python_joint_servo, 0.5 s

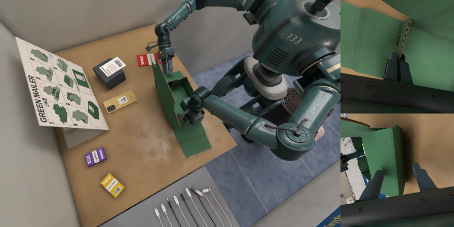R joints 51 53 -61 92 -69 59 -167, 488 -158 68, 8 76 -64, 15 -65 -75, 60. L joints 93 29 -110 95 -96 70 -105, 493 116 48, 12 2 -99, 13 -99 0, 2. Torso joints 428. Base. Camera 709 345 766, -20 -36 -91, -94 33 7
right.servo_j([0.891, 0.926, -1.066, 1.604, -1.199, 1.022, -2.916])
right.gripper.move(0.060)
left.servo_j([1.615, 0.505, -1.912, 1.652, -1.682, 1.215, -1.827])
left.gripper.move(0.002)
torso.move(0.428)
base.move(0.000, 0.000, 0.000)

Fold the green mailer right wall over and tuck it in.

right.servo_j([1.144, 0.751, -1.261, 1.741, -1.697, 1.086, -2.343])
right.gripper.move(0.069)
left.servo_j([1.612, 0.505, -1.912, 1.650, -1.683, 1.213, -1.828])
left.gripper.move(0.003)
